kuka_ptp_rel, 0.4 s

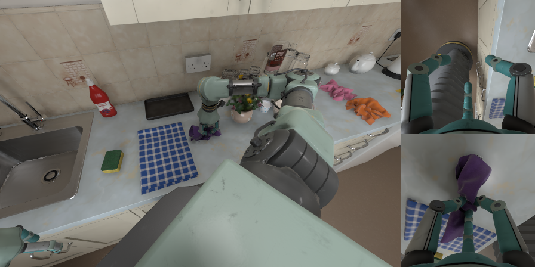R joints 26 81 -38 123 106 -102 -76, 344 -432 966, 4 -3 -100, -83 55 -5, 7, tips 0 -12 146, 10 6 144, -10 7 145. L joints 106 44 -123 124 -114 77 50, 403 210 1000, 0 0 -100, 99 -10 0, 73, tips 0 45 146, 39 -22 146, -39 -22 147. Torso joints 465. Base. Head -50 50. Camera 74 -60 1496, 41 -49 -77, -77 -64 0

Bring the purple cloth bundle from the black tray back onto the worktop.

R: PTP_REL {A1 9.81, A2 -10.98, A3 -4.89, A4 -2.20, A5 3.76, A6 -12.87, A7 7.20}
R: GRIP(0.0)
L: PTP_REL {A1 0.02, A2 0.03, A3 0.00, A4 0.08, A5 -0.04, A6 0.01, A7 0.06}
L: GRIP(73.9)
SET_base({forward -10.0, left -19.4, turn_left -3.86})
